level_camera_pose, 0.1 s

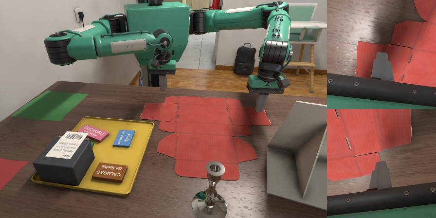R -13 426 844, -1 100 0, -99 -1 12, 0. L 342 424 657, 0 100 0, -99 0 11, 0. Base. Camera 504, -1 54 84, 100 2 0
R497607461499600500401499512000 L585606414500600500401500511000 B500500500

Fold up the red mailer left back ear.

R495612464499600500401499512000 L585611411500600500401500512000
